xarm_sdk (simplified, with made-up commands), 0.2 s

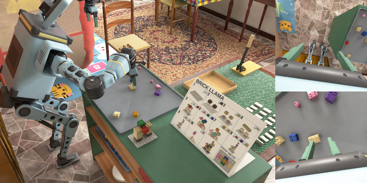R 464 -465 88, 14 -4 -99, -28 -96 0, 43. L 432 17 317, 0 0 -100, 0 -100 0, 110. Base. Camera -220 -1573 1036, 43 66 -62, 84 -54 0
right.set_servo_cartesian([463.8, -465.2, 87.6, 179.8, -8.2, -16.3])
right.set_gripper_position(333)
left.set_servo_cartesian([431.9, 16.9, 316.8, -180.0, 0.0, 0.0])
left.set_gripper_position(850)
base.move(0.0, 0.0, 0.0)

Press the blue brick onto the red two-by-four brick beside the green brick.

right.set_servo_cartesian([486.8, -418.2, 80.6, 180.0, -9.3, -18.3])
left.set_servo_cartesian([431.8, 16.9, 317.0, -180.0, 0.0, 0.0])
base.move(-0.1, 0.0, 0.0)
